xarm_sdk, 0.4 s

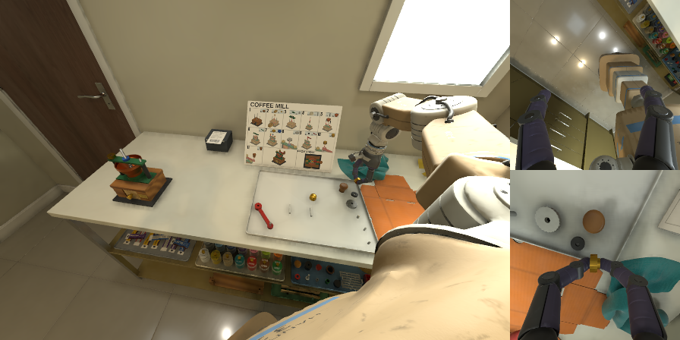R 272 -705 61, 0 0 -100, 88 -47 0, 7, tips 0 -12 145, 0 11 145. L 317 297 438, 0 0 -100, 0 -100 0, 126, tips 0 75 146, 0 -74 147. Base. Head -36 42. Camera 88 -51 591, 60 -43 -67, -58 -81 0
right.set_servo_cartesian([271.8, -705.2, 60.7, 180.0, 0.3, 62.0])
right.set_gripper_position(45)
right.move_thumb(0.0, -12.1, 145.1)
right.move_index(0.0, 11.1, 145.4)
left.set_servo_cartesian([317.1, 296.7, 438.3, -179.9, 0.1, 0.0])
left.set_gripper_position(850)
left.move_thumb(0.0, 74.5, 146.0)
left.move_index(0.0, -74.0, 146.6)
base.move(0.0, 0.0, 0.0)
head.move(-35.7, 41.8)

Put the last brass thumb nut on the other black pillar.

right.set_servo_cartesian([254.4, -657.6, 71.9, 179.9, 0.2, 89.3])
right.set_gripper_position(0)
right.move_thumb(0.0, 0.9, 139.1)
right.move_index(0.0, -8.4, 135.6)
left.set_servo_cartesian([316.8, 296.8, 438.3, -179.9, 0.2, 0.0])
